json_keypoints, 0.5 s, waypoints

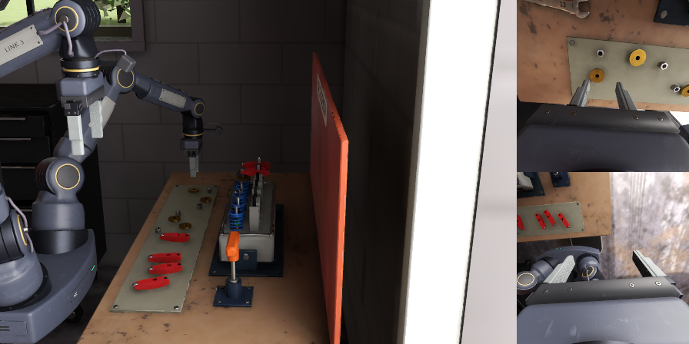R 309 -274 437, 0 0 -100, 0 -100 0, 110. L 375 614 82, 0 -1 -100, 0 -100 1, 48. Base. Camera 672 -1368 738, -4 95 -32, 100 4 -1
{"right": {"points": [309.2, -273.9, 557.0, 309.0, -209.0, 436.9, 309.0, -339.0, 437.1]}, "left": {"points": [375.3, 614.2, 202.1, 374.6, 579.4, 82.3, 374.9, 647.7, 81.9]}, "base": [0.0, 0.0, 0.000]}

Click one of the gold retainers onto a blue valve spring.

{"right": {"points": [309.0, -273.9, 557.0, 308.9, -209.0, 437.0, 308.9, -339.0, 437.1]}, "left": {"points": [368.5, 627.5, 164.4, 368.1, 593.3, 44.4, 368.3, 661.7, 44.4]}, "base": [-0.1, 0.1, 0.000]}
